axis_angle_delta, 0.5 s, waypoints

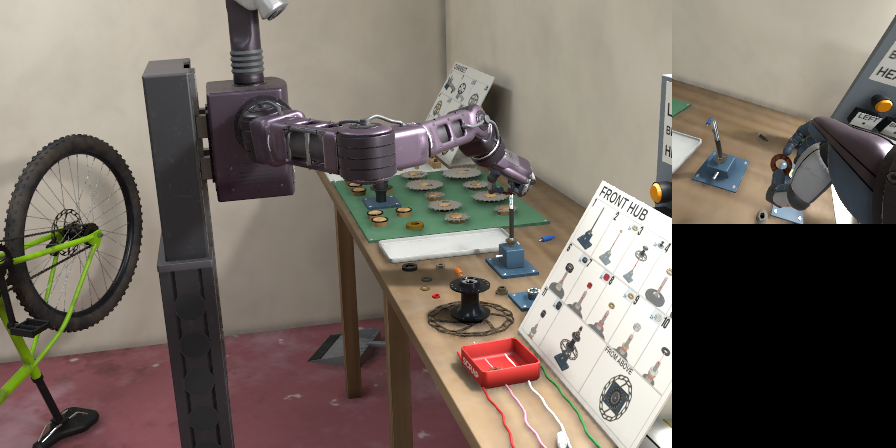R 517 -211 203, 4 43 -90, 99 -15 -3, 12, tips 14 21 90, 15 55 92, 5 36 57, -9 34 51, -18 34 46. Base. Camera -22 -1746 673, 12 94 -30, 99 -15 -6

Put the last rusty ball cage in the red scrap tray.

position: -5.2 -13.6 -1.8; rotation: -0.62 0.24 -0.75 17.0; gripper: 0.0; thumb: 0.1 0.4 -0.1; index: 0.0 -0.5 -0.2; middle: 0.0 0.1 -0.2; ring: 0.0 0.1 -0.2; little: 0.0 0.1 -0.1
base: 0.0 0.0 0.0
